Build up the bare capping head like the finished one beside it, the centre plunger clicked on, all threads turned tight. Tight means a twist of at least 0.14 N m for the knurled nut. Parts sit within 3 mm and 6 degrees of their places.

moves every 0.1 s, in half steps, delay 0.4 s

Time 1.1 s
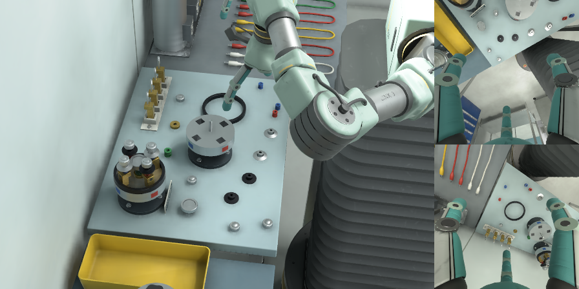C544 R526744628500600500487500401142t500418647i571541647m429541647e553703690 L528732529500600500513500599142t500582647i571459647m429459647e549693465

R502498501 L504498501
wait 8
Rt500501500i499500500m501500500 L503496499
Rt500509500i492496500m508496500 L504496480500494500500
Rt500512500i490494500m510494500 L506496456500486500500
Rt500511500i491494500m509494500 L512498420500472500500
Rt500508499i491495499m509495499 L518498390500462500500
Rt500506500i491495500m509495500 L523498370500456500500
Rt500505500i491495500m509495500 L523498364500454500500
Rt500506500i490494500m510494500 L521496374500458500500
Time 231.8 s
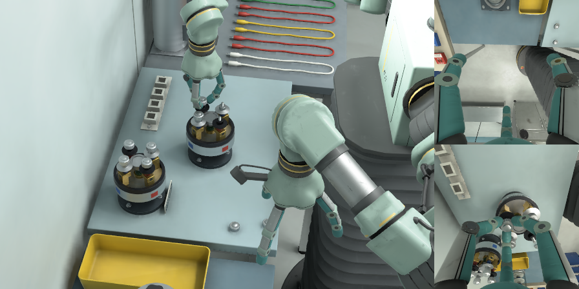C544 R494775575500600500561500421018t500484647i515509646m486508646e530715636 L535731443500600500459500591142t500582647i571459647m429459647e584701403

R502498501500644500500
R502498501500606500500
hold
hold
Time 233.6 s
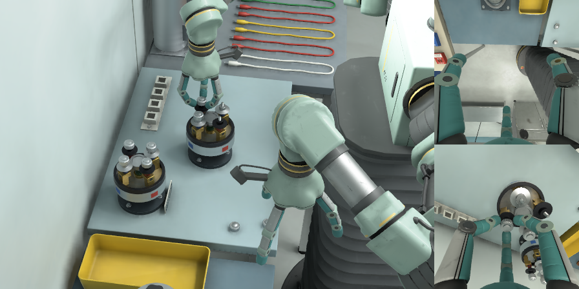C544 R494775575500600500496500400027t500479647i519511647m482511647e530721636 L535731443500600500459500591142t500582647i571459647m429459647e584701403

R501498503500348500500
R501498503500348500500
R501496503500350500500
R504496501500350500500e498482493
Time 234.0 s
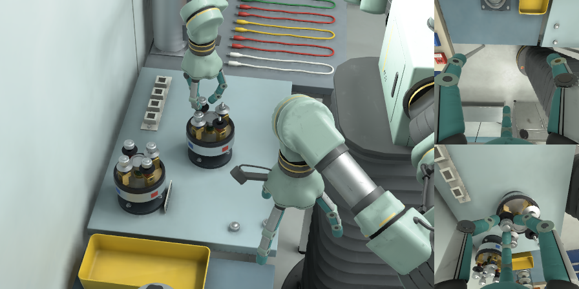C544 R494774575500600500571500430028t500478647i519511647m481511647e530715636 L535731443500600500459500591142t500582647i571459647m429459647e584701403

R504496501500348500500
R504498501500348500500
R501498503498348499500
R501496503498350499500
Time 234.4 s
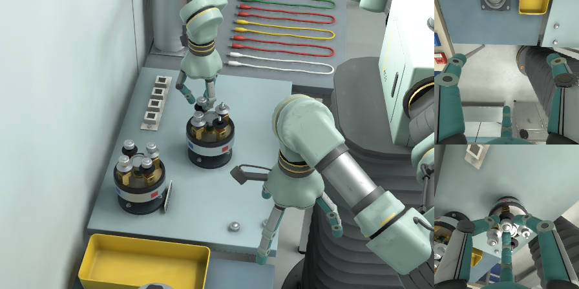C544 R494775575500600500600500507029t500478647i519511647m480511647e530710636 L535731443500600500459500591142t500582647i571459647m429459647e584701403

R501498503498350499500
R504496501500348500500
R504498501499348502500
R504496501499348502500
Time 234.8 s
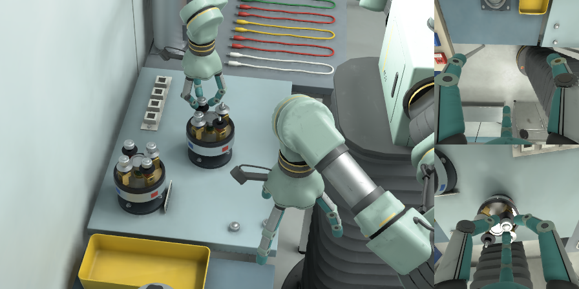C544 R494774575500600500561500579029t500478647i519511647m480511647e530706635 L535731443500600500459500591142t500582647i571459647m429459647e584701403

R501498503500348500500
R501498503500348500500
R501498503500348500500
R501498503498350499500
